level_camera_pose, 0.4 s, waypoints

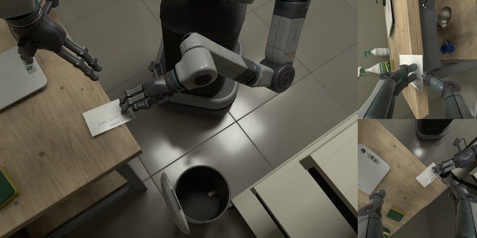R -250 536 325, 0 100 0, 98 0 -20, 126, tips 0 -75 146, 12 74 147, -12 74 147. L -147 751 318, -84 49 -24, 47 87 13, 4, tips 0 13 146, 12 -8 147, -12 -8 147. Camera 1654, 0 94 35, 100 0 0
R438634331500600500598500480126t500500500i500500500m500500500 L463688330416549476547587513004t500500500i500500500m500500500

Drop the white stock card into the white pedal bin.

L463688330416549476547587513000t500470482i500525486m500525486
